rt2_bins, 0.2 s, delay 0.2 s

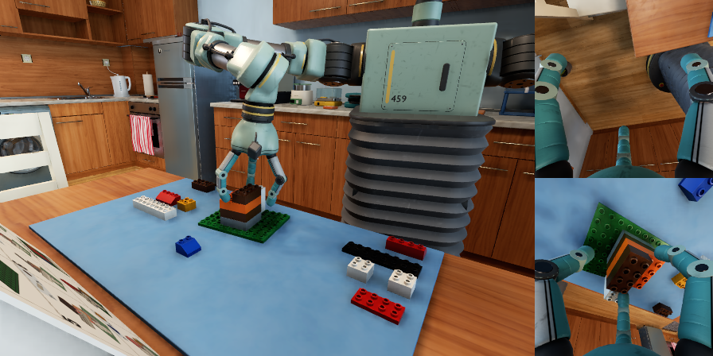R 425 -322 837, -2 -13 -99, -15 -98 13, 84, tips 0 -49 146, 44 25 147, -44 25 147. L 496 301 1010, 0 0 -100, 0 -100 0, 142, tips 0 82 147, 71 -41 147, -71 -41 147. Base. Camera 945 -98 1050, -90 -32 -31, -34 94 0

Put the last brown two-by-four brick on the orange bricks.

0 128 127 144 128 127 120 104 128 128 128 128 128 128 128 128 128 128 128 128 128 128 128 0 128 128 128 128 128 128 128 128 128 128 128 128
